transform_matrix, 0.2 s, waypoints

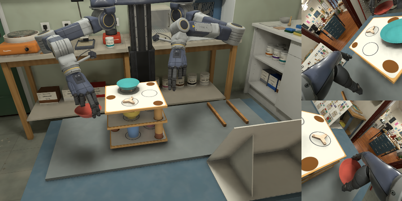R 578 -295 207, 0 0 -100, 87 50 0, 90, tips 15 -5 125, 24 101 126, 6 100 126, -10 42 56, -22 42 51. L 467 60 227, 0 0 -100, -94 34 0, 96, tips 15 12 123, 24 -105 124, 6 -106 125, -10 -40 66, -21 -39 59. Base. Camera 1367 -183 649, -87 14 -48, 17 98 -3
right matrix: -0.495 0.869 0.004 0.578 0.869 0.495 -0.004 -0.295 -0.005 0.001 -1.000 0.207; gripper: 0.090; thumb: 0.015 -0.005 0.125; index: 0.024 0.101 0.126; middle: 0.006 0.100 0.126; ring: -0.010 0.042 0.056; little: -0.022 0.042 0.051
left matrix: -0.338 -0.941 0.001 0.467 -0.941 0.338 -0.002 0.060 0.002 -0.002 -1.000 0.227; gripper: 0.096; thumb: 0.015 0.012 0.123; index: 0.024 -0.105 0.124; middle: 0.006 -0.106 0.125; ring: -0.010 -0.040 0.066; little: -0.021 -0.039 0.059
base: 0.000 0.000 0.000

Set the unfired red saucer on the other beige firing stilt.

right matrix: -0.493 0.870 -0.008 0.571 0.870 0.493 0.000 -0.260 0.004 -0.007 -1.000 0.237; gripper: 0.076; thumb: 0.015 0.008 0.126; index: 0.023 0.093 0.127; middle: 0.007 0.095 0.126; ring: -0.009 0.041 0.057; little: -0.021 0.042 0.051
left matrix: -0.337 -0.941 0.002 0.467 -0.941 0.337 -0.001 0.060 0.000 -0.002 -1.000 0.227; thumb: 0.015 0.011 0.123; index: 0.024 -0.106 0.125; middle: 0.006 -0.105 0.125; ring: -0.010 -0.040 0.065; little: -0.021 -0.039 0.060
